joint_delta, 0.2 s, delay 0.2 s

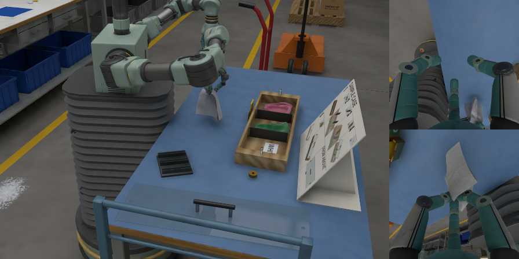R joints 104 32 -87 118 -102 100 55, 395 -65 143, -4 18 -98, -100 -2 4, 2, tips 0 -9 146, 9 6 146, -6 3 148. L joints 114 65 -92 122 -115 126 28, 377 318 170, 0 0 -100, 97 24 0, 55, tips 0 36 146, 31 -17 147, -31 -17 146. Torso joints 265. Base. Camera 405 -1612 831, -4 87 -49, 100 6 1

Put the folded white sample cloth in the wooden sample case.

R507718485567433526666507t500515492i482489488m522487484 L500500499499499500499501t500500500i501499499m500500500 B500500500
